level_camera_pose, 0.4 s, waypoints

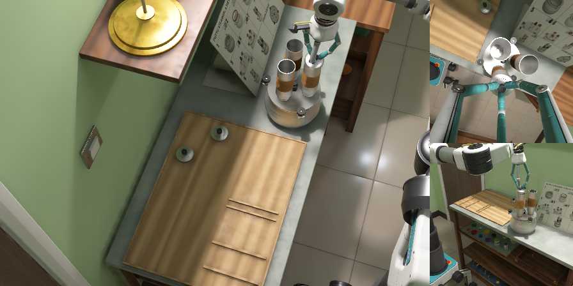R 228 1428 1038, -2 99 11, 39 -10 91, 12, tips 0 -11 199, 11 7 199, -11 7 200. Base. Camera 1747, -4 88 47, 100 4 0
R557857510498599511539490591012t500500500i500500500m500500500 B500500500

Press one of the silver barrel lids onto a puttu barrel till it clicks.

R557858511498599512539490591000t500512496i483490492m519489492
